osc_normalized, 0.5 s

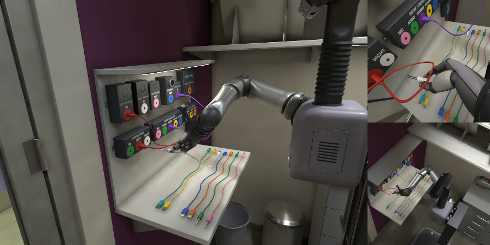R 510 18 196, 68 46 -58, 16 -85 -50, 3, tips 12 28 105, 13 49 106, 6 38 55, -9 36 48. Base. Camera 143 675 534, 42 -86 -30, -90 -43 -4

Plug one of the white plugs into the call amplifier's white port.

[0.199, 0.014, 0.096, 0.091, 0.008, -0.277, 1.00, 0.000, 0.000, 0.000, 0.000, 0.000, 0.000, 0.000, 0.000, 0.000, 0.000, 0.000, 0.000, 0.000, 0.000, 0.000]
